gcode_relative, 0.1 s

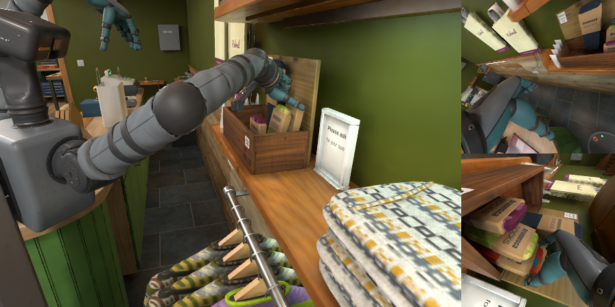R 526 -452 181, 59 -58 -56, 71 71 1, 54, tips 14 0 125, 15 93 127, 6 43 65, -10 40 58, -21 40 53. L 325 -9 337, 0 0 -100, -100 0 0, 96, tips 15 12 123, 21 -106 124, 4 -106 125, -13 -107 122, -28 -104 102. Camera -223 -701 348, 79 48 -38, 52 -85 -1

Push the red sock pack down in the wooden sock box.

T1 G91 G1 X-3.9 Y4.2 Z0.4 A-0.4 B-1.0 C0.0 S38.6
T1 M100 (middle) 0.0 1.0 0.0
T2 G91 G1 X-0.4 Y0.3 Z0.0
